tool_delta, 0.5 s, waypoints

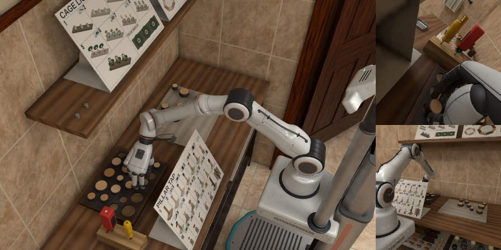R -184 1462 986, -2 100 -4, -39 -4 -92, 30, tips 21 40 176, 34 91 178, 9 91 178, -15 60 80, -31 59 72. Base. Camera 1523, 1 74 67, 100 -1 0

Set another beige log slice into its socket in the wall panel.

R500499520500500500485t501511497i499493498m500494498r500500500l501500500 B500500500
